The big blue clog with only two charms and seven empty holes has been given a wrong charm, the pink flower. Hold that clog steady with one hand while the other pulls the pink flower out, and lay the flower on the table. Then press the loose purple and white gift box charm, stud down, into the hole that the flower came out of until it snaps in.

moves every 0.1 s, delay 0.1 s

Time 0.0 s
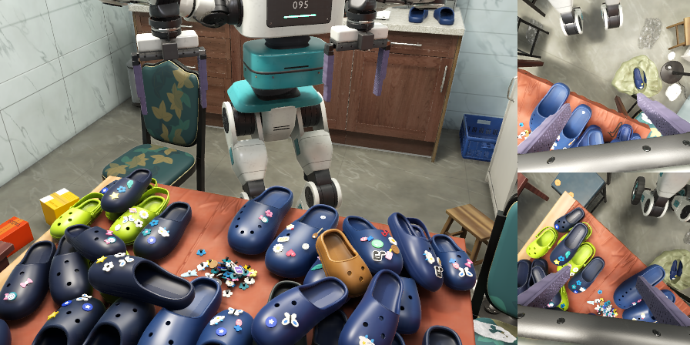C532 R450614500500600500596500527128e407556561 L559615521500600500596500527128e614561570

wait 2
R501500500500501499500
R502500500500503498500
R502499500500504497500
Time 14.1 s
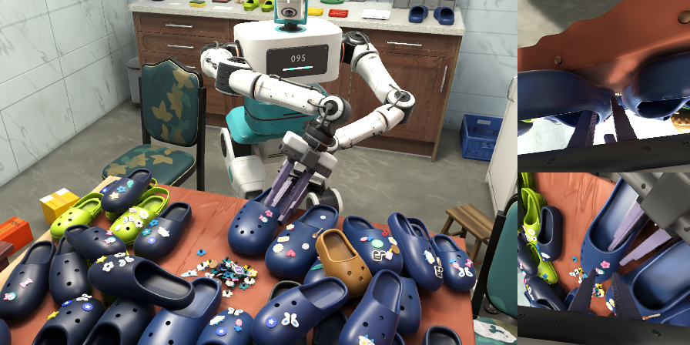C532 R507664467449582474586551491031e483606531 L508677474445536425581500441027e605643569

R494511503
R496507502
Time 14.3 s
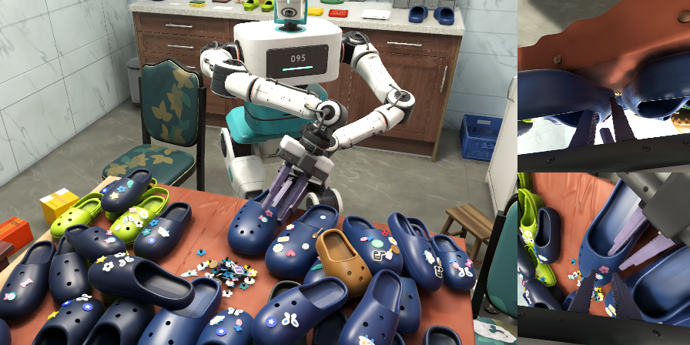C532 R506667468449582474586551491031e480607531 L508677474445536424581500441024e605643569

hold
hold
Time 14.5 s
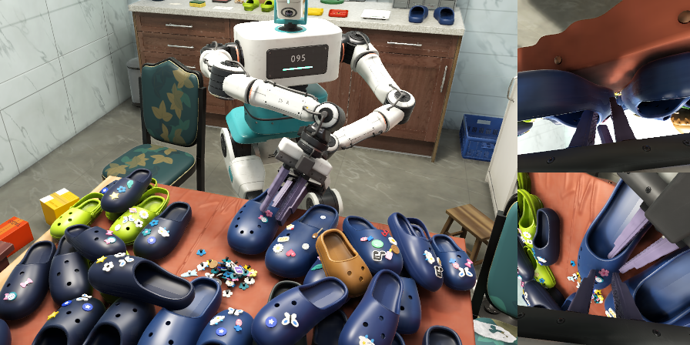C532 R505668469449582474586550491031e479607530 L508677474445536424581500442024e605643569

R500500500500500500469
hold
hold
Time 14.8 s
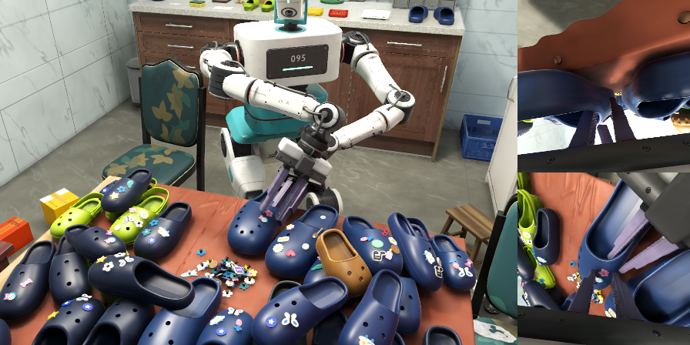C532 R505668469449582474586551491031e479607530 L508677474445536424581500441024e605643569

hold
hold
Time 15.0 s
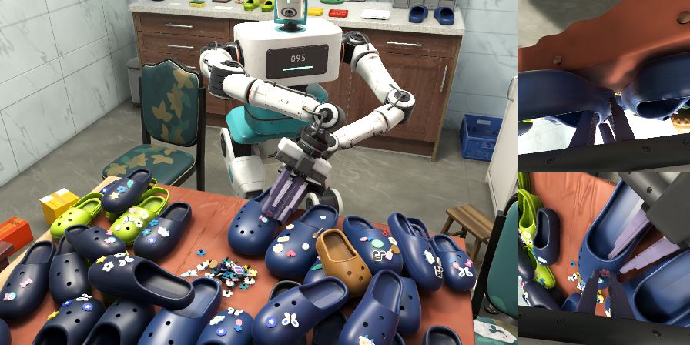C532 R505668469449582474586551491018e479607530 L508677474446536424581500442024e605643569

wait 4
R500500500499502501500
R500500500498504501500
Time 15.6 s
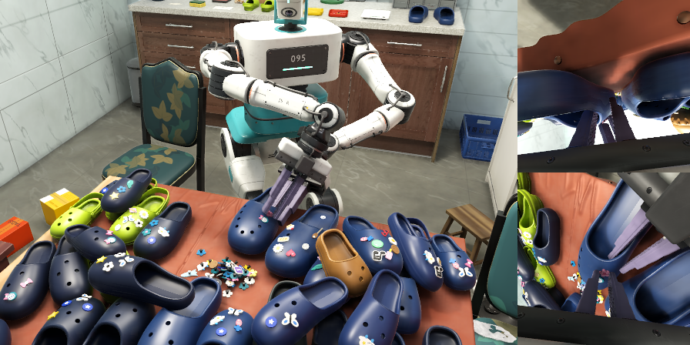C532 R505668469449582474586551491018e479607530 L508677474446536424581500442024e605643569

R500500500496506502500
R500500499495508502500
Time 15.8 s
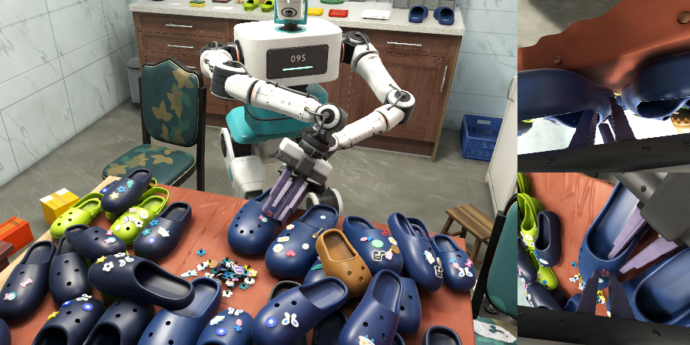C532 R505668469447581474585551488018e480608531 L508677474446536424581500442024e605643569

R500500499495509502500
R500500499494509503500
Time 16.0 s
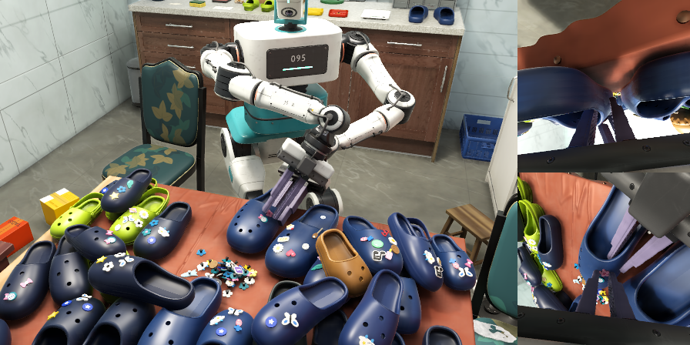C532 R505668469444579476583553480018e483609531 L508677474446536424581500442024e605643569

R500500499494509503500
R499500499494509502500
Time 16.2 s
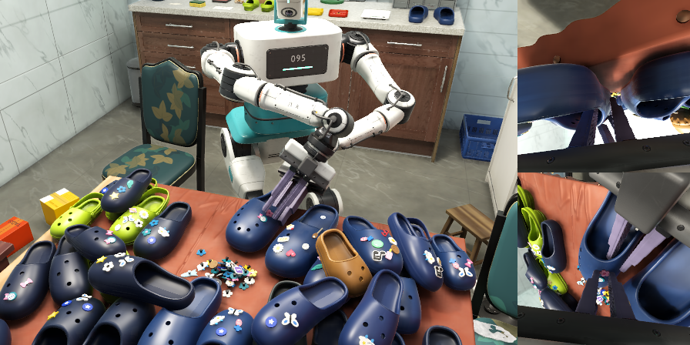C532 R505668469441577476581553474018e486610532 L508677474446536424581500442024e605643569

R499500499494509502500
R499500499494509503500
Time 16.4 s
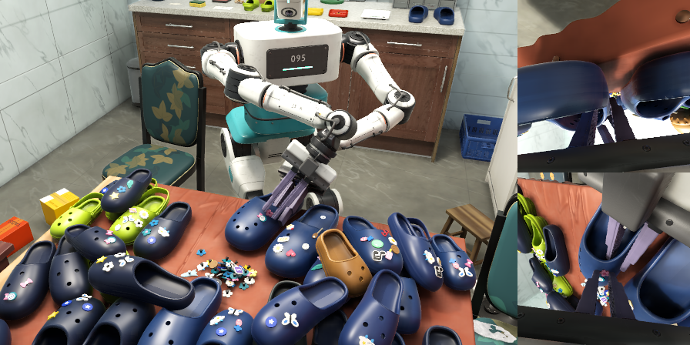C532 R504668469438575478577554465018e489611532 L508677473446536424581500442024e605643569

R500500499494508502500
R500500498495505501500
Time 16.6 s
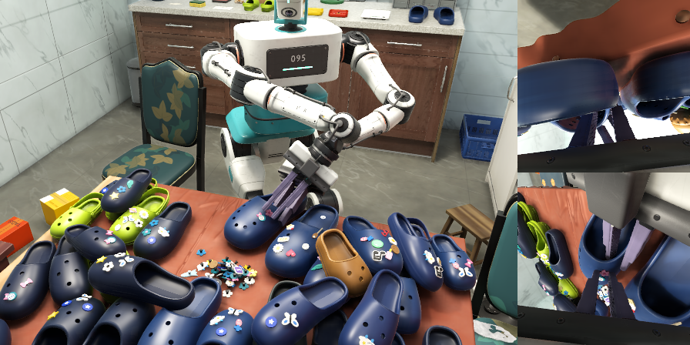C532 R504668469434573480573554459018e493612534 L508677473446536424581500442024e605643569

R501501499498503501500
hold
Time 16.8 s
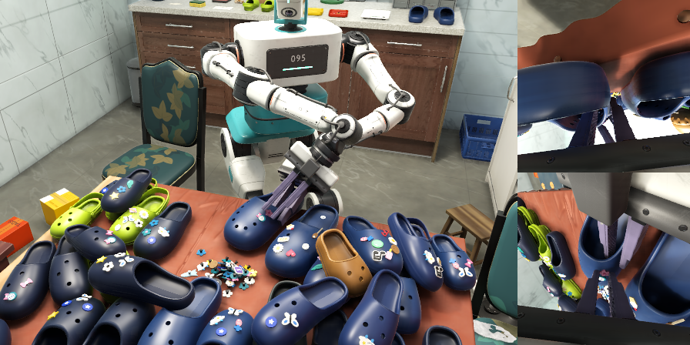C532 R504668469433572480571554455018e495613534 L508677474446536424581500442024e605643569

R501500499500498499500
R502499499500496499500
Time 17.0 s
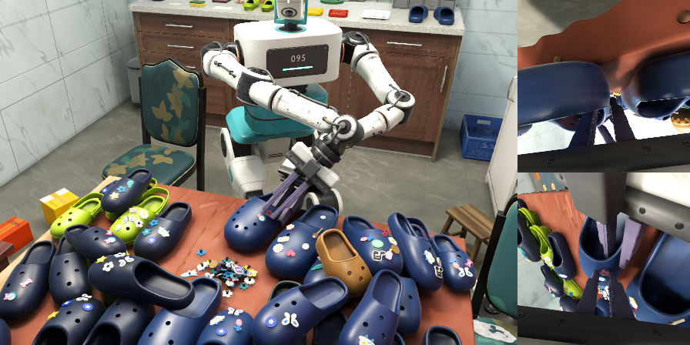C532 R504668469433571480570554454018e497614535 L508677474446536424581500442024e605643569

R503496500500496499500
R504494501500496500500e495490499
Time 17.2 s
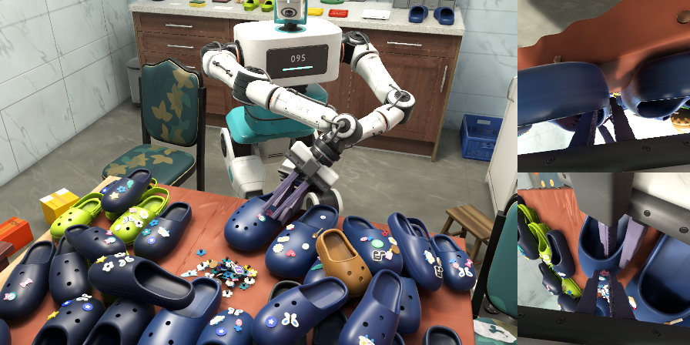C532 R505667469434571478572554456018e495613534 L508677474446536424581500442024e605643569

R505493502498497501500
R504492502497499502500
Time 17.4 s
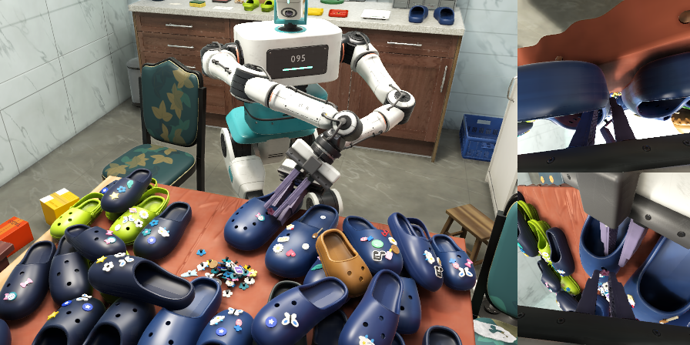C532 R506666469434571476573554458018e493611534 L508677474445536424581500441024e605643569

R504493501497500502500
R504493501496501502500
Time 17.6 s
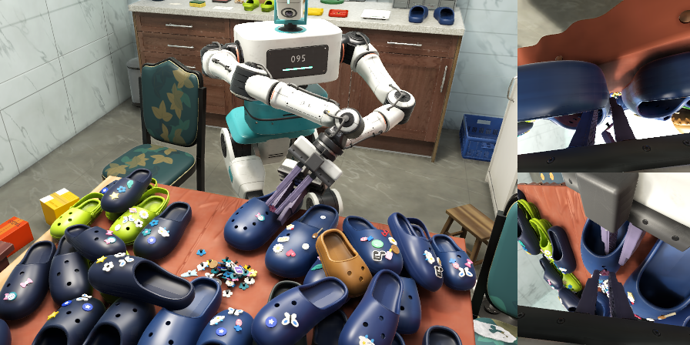C532 R507664469433570474573554457018e493610534 L508677474445536425581500441024e605643569

R504492502496501502500
R504492502497500501500
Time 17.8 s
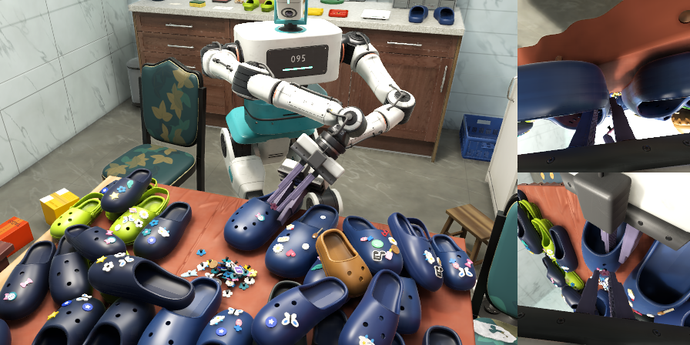C532 R508663470432568472572553455018e494609534 L508677474445536425581500441024e605643569

R504492501497500501500
R504492501496500502500
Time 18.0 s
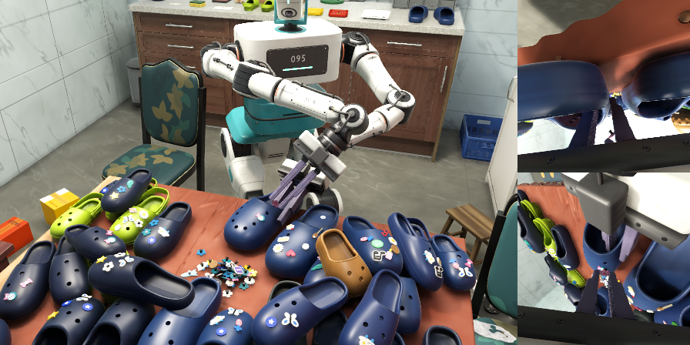C532 R509661470432567470571553454018e495609535 L508677474445536424581500441024e605643569

R505492500
R505492499499500501500
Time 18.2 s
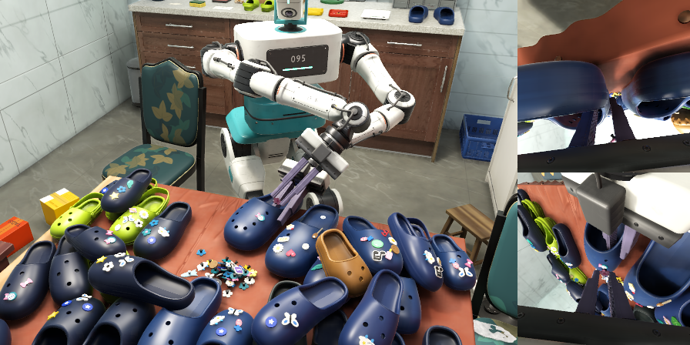C532 R510659470430565468571553452018e495608535 L508677474445536424581500441024e605643569

hold
hold
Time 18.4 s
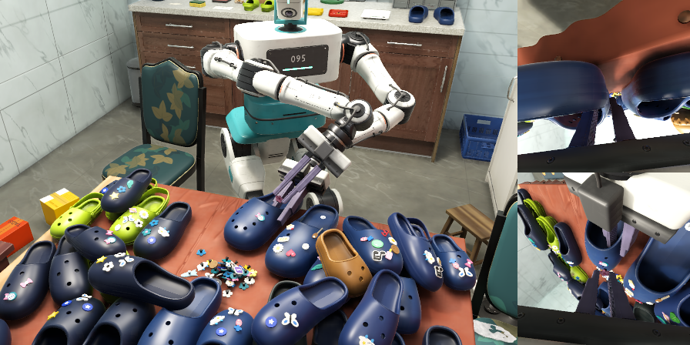C532 R511658470430564468570553452018e497608536 L508677474445536424581500441024e605643569

R500500500
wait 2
R498501500500498499500
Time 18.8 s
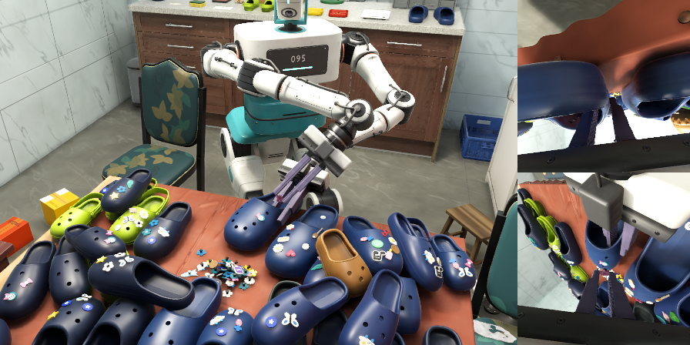C532 R511657470430564468570553452018e498608536 L508677474445536424581500441024e605643569

R495501500500495497500
R490501500501492494500
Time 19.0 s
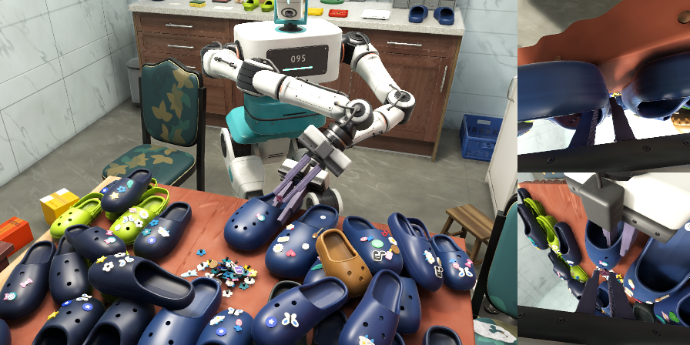C532 R511658470430564468570553452018e496607535 L508677474445536424581500441024e605643569

R487502501501489492500
R485502501501487491500
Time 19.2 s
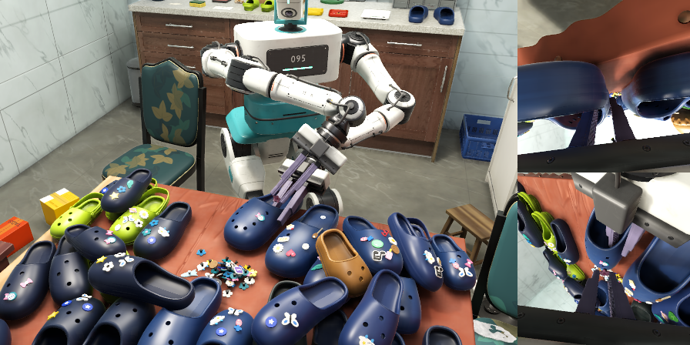C532 R508658470436567463576550458018e488604533 L508677474445536424581500441024e605643569

R484502502502486491500
R484502502502486490500e446490500
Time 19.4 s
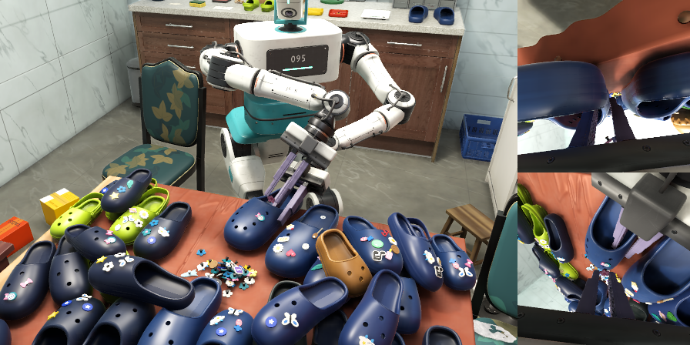C532 R505658470444571457583544466018e475601531 L508677474445536424581500441024e605643569

R485502502502485490500e446492504
R485502503502485491500
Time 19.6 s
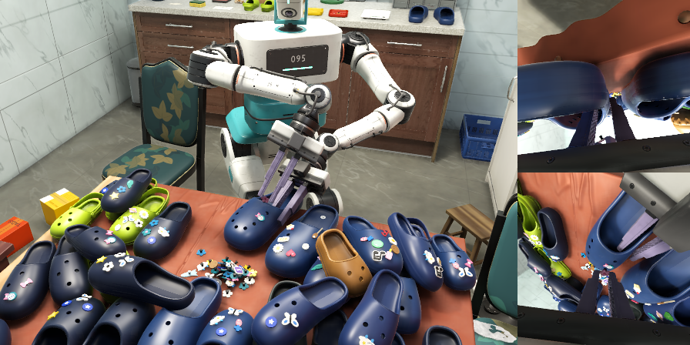C532 R501659471455575452589538476018e463599531 L508677474445536425581500441024e605643569

R485502503502486491500
R484502503501486491500
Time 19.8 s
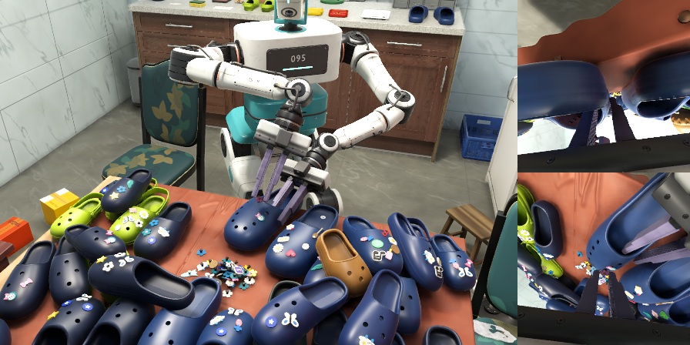C532 R498659471466579448594532487018e451598533 L508677474445536424581500441024e605643569

R485501503501485490500
R485501503502485490500
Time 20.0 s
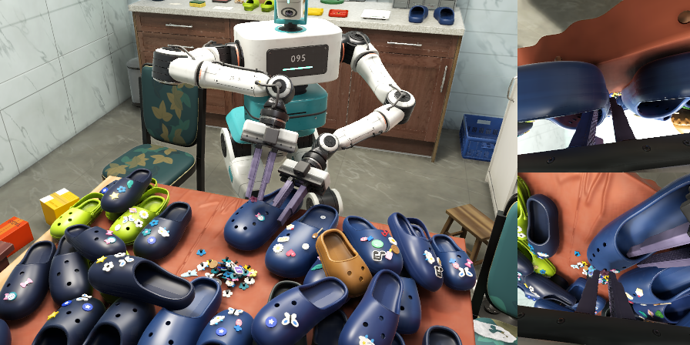C532 R495659472478581446597525498018e440599536 L508677474445536425581500441024e605643569

R485501503502485491500
R485501504501486491500
